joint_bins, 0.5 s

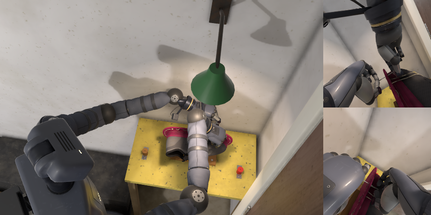R joints 80 0 -81 60 45 -92 99, 659 23 220, -2 14 -99, 77 -63 -11, 5, tips 17 32 106, 18 62 108, 6 43 74, -10 40 66, -21 39 60. L joints 46 22 -33 72 80 -43 -33, 702 68 225, 29 -49 -82, -62 56 -55, 0, tips 17 -39 106, 19 -51 108, 7 -45 64, -10 -43 57, -22 -42 51. Torso joints 769. Base. Camera 119 -448 1487, 28 47 -83, 87 -50 1

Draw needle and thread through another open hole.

128 128 128 128 128 128 128 13 128 128 128 128 128 128 128 128 128 128 128 128 128 128 128 126 128 127 133 125 129 133 0 128 128 128 128 128 128 128 128 128 128 128 128 128 128 128 128 128 128 128
